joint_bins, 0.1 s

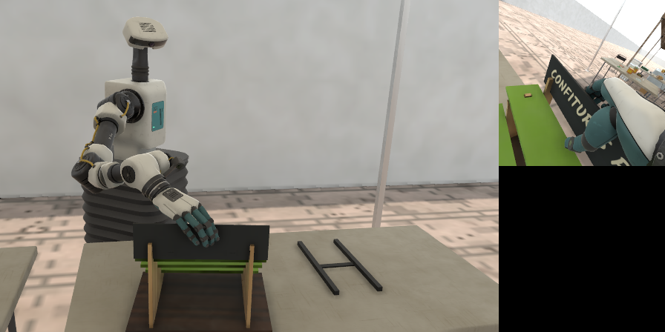R joints 32 57 74 55 -53 12, 569 -628 260, 41 10 -91, 85 -39 34, 79, tips 15 2 124, 21 96 126, 4 95 125, -12 96 121, -27 88 109. Torso joints 360. Base. Camera 1023 -1566 746, -33 90 -28, 93 35 5

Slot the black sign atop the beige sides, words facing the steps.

130 129 129 128 126 128 210 128 128 128 128 128 128 128 128 128 128 128 128 128 128 128 128 128 128 128
